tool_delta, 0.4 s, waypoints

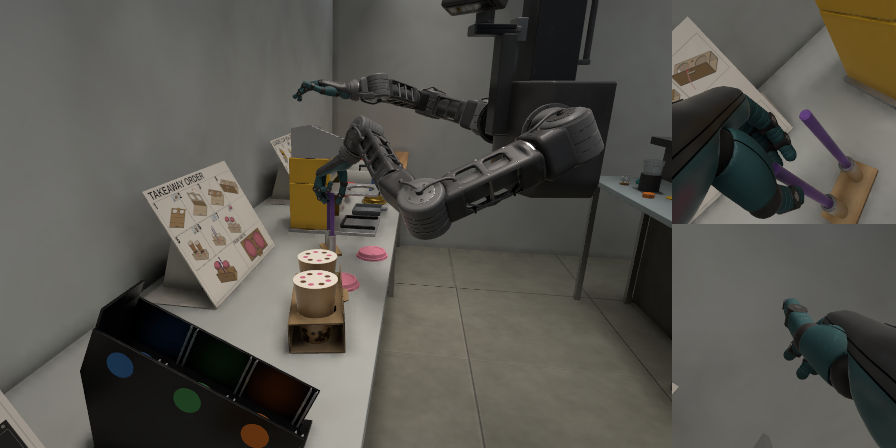R -83 71 1446, -71 71 3, -70 -71 3, 0, tips 54 105 72, 21 103 125, 0 88 123, -14 103 122. L -10 317 1262, 1 100 0, 92 -1 -39, 24, tips 15 -28 124, 23 -67 125, 6 -66 125, -10 -41 66. Camera 1246, 0 30 96, 100 0 0

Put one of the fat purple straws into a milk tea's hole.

R500500500502500500500t501500501i500501500m500501500r501500500 L500500500500501499487t500492500i500508500m500507500r500500500
